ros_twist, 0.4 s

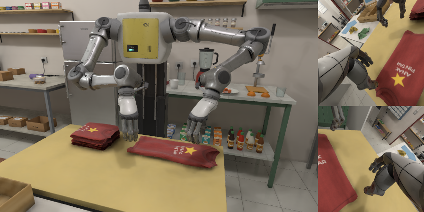R 581 136 125, -10 -5 -99, 89 45 -11, 57, tips 13 14 134, 25 87 136, 6 87 136, -11 88 132. L 534 389 131, -10 5 -99, -87 48 12, 58, tips 13 -14 134, 24 -88 136, 7 -88 136, -11 -88 132. Base. Camera 1248 423 472, -92 -25 -31, -26 96 2

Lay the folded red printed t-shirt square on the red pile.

right_twist: {linear: {x: -0.019, y: 0.078, z: -0.010}, angular: {x: 0.04, y: -0.03, z: 0.50}}
right_gripper: {position: 0.057}
right_thumb: {thumb_x: 0.000, thumb_y: 0.000, thumb_z: 0.000}
right_index: {index_x: 0.000, index_y: 0.000, index_z: 0.000}
right_middle: {middle_x: 0.000, middle_y: 0.000, middle_z: 0.000}
right_ring: {ring_x: 0.000, ring_y: 0.000, ring_z: 0.000}
left_twist: {linear: {x: -0.069, y: -0.046, z: -0.013}, angular: {x: -0.05, y: -0.06, z: -0.55}}
left_gripper: {position: 0.058}
left_thumb: {thumb_x: 0.000, thumb_y: 0.000, thumb_z: 0.000}
left_index: {index_x: 0.000, index_y: 0.000, index_z: 0.000}
left_middle: {middle_x: 0.000, middle_y: 0.000, middle_z: 0.000}
left_ring: {ring_x: 0.000, ring_y: 0.000, ring_z: 0.000}
cmd_vel: {linear: {x: 0.000, y: 0.000}, angular: {z: 0.000}}
